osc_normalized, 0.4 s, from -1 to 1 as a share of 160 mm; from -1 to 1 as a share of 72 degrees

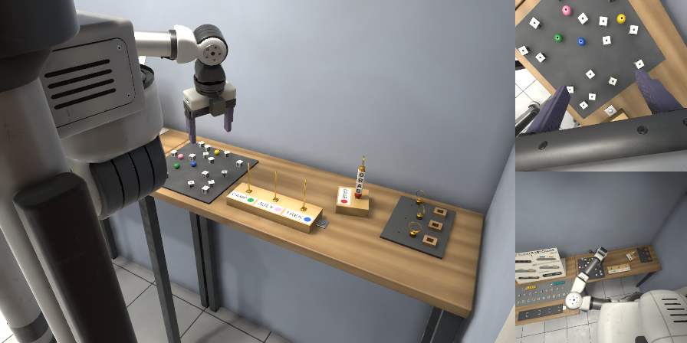R 620 233 930, 12 21 -97, 95 -30 5, 86. Base. Camera 50 -386 1323, 66 54 -52, 63 -77 -1

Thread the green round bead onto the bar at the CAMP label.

[-0.150, 0.452, -0.245, -0.071, 0.093, -0.530, 0.54, 0.000, 0.000, 0.000]
